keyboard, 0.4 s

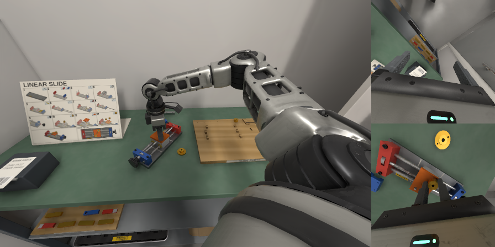R -110 361 407, 0 100 0, 25 0 -97, 24. L -450 142 13, 0 100 0, -73 0 -68, 110. Base. Head -43 36. Camera 443, 0 59 81, 100 0 0

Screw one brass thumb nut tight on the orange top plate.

R> d1 z15
